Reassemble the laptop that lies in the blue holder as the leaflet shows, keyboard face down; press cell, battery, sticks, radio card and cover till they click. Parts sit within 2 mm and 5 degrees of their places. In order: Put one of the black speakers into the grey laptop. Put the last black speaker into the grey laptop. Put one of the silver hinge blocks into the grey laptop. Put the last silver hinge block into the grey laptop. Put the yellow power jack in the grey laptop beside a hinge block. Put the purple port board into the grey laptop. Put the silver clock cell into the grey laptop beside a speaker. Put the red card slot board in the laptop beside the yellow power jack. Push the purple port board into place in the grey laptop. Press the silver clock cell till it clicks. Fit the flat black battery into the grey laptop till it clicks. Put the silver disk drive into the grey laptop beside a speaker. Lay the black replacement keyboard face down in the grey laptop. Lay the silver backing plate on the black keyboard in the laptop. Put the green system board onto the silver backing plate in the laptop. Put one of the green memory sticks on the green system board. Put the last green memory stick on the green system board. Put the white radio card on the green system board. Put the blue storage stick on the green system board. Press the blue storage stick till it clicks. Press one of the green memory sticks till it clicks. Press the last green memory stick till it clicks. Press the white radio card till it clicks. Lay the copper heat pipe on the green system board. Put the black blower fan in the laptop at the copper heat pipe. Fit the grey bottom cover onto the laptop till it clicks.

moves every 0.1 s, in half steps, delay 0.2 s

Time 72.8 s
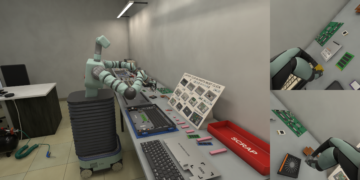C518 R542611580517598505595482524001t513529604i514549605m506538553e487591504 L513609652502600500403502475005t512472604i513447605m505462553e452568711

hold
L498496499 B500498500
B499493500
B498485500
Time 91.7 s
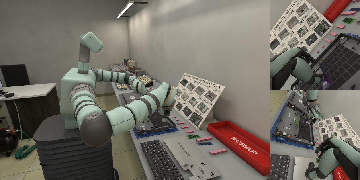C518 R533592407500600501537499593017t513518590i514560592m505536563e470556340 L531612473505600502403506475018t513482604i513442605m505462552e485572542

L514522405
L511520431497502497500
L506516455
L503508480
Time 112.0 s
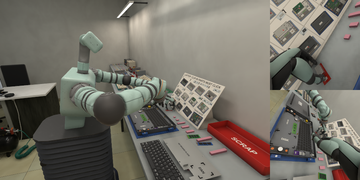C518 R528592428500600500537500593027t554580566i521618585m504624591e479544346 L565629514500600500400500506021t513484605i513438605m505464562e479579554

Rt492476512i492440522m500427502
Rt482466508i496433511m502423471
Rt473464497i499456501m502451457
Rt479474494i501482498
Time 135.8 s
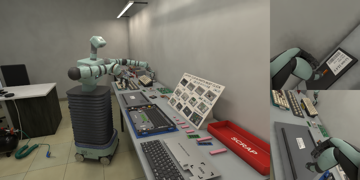C518 R475592549500600500571500570021t513522604i517555605m504556605e396548494 L556620740500600500404500473016t513475605i517447606m504446605e460564740

Rt500500501i500502500m499500500
L496508499
Rt500499500 L496524499500502500500
L498530499
L498528499
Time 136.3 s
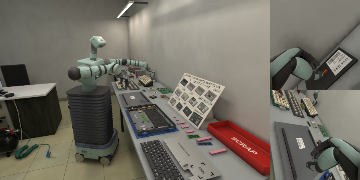C518 R475592549500600500571500570019t513523605i517555605m503555605e396548494 L555622740500600500404500473016t513475605i517447606m504446605e460566740

L498518499
hold
L496500499
hold
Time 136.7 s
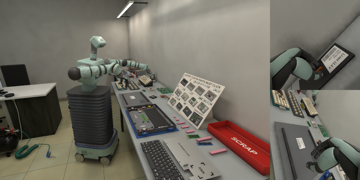C518 R475592549500600500571500570019t513523604i517556605m503555605e396548494 L556627740500600500404500474016t513475605i517447606m504446605e460568739

Lt500499500i501503500
Lt500495500i500507500m500504501
hold
Lt500495500i500508499m500505500
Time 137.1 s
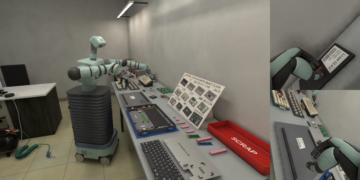C518 R474592549500600500571500570020t513523604i517556605m503555605e396548494 L555627740500600500404500473013t513474605i518448606m504447605e460568739

Lt500495500i500509499m500506500
Lt500495500m500506500
Lt500500499m500505500
Lt501491497i499508497m500502498
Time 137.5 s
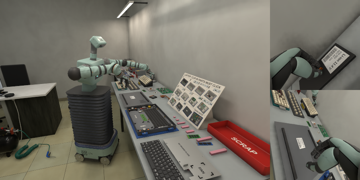C518 R474592549500600501571500570020t513523604i517556605m503555605e396548494 L556627740500600500404500473003t513469605i518454606m504453606e460568739

Lt502478490i498516493m500506496
Lt505467481i498523487m500509494
Lt505466479i497524486m500509494
Lt505467480m501509495
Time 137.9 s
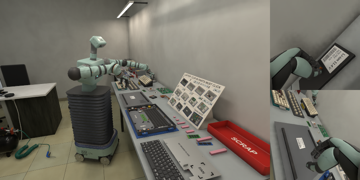C518 R475592549500600500571500570020t513523604i517556605m503555605e396548494 L555627740500600500404500474000t513467604i518458606m504457604e460568739

hold
hold
Lt505467480
hold
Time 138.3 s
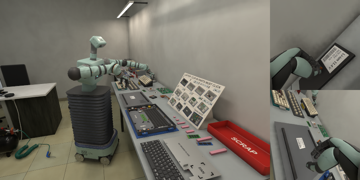C518 R474592549500600500571500570020t513523604i517556605m503555605e396548494 L555627740500600500404500473000t513466604i518458605m507457604e460568739

hold
L496484500502500494500
L494464500502500488500
L480436503502500490500
L461416507502500494500
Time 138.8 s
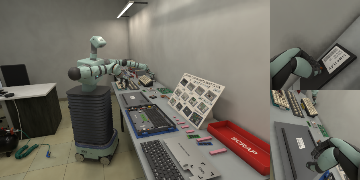C518 R475592549500600500571500570020t513523604i517556605m503555605e396548494 L555625740503600501404503473000t513466604i518458605m507457604e459567740

L448396506t506467480m497511493
L440384505500502500500
L433390485499514502500
L430404459499528502500t508467480m501510494
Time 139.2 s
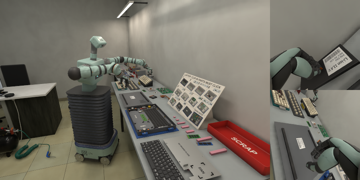C518 R474591549500600500571500570020t513523604i517556605m503555605e396548494 L545604742507600502404508474000t511466604i518458605m503456605e447552750

L437434429500542500500
L446468405499552502500
L452488394497558501500t507468480m498512493
L455494391497560501500
